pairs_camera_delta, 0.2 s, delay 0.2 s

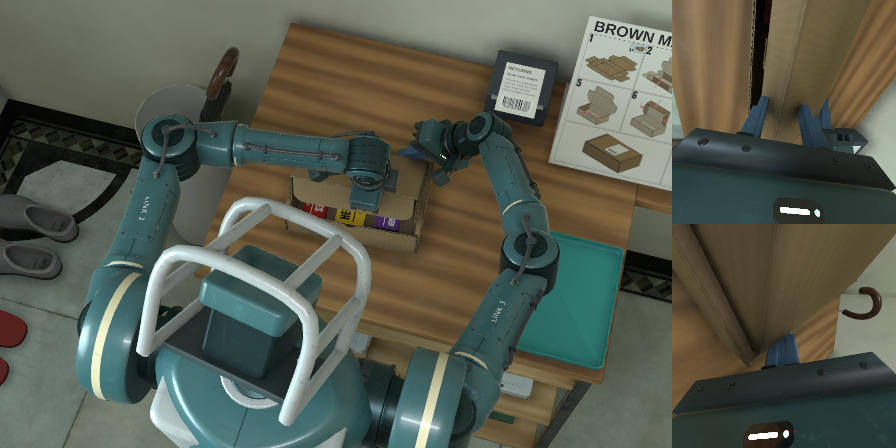R 129 -129 1799, -65 13 75, -72 -41 -55, 0. L 66 -59 1667, 9 20 98, 22 -96 17, 42. Base. Camera 1613, -3 -45 -89

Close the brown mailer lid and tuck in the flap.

R: position x=+0 y=+1 z=+1 rotation rx=-0.1 ry=+0.0 rz=+0.1 | L: position x=-2 y=+17 z=+19 rotation rx=+9.0 ry=+2.0 rz=-1.4 grip=+5 | base forward=+0 left=+0 turn_left=+0.0
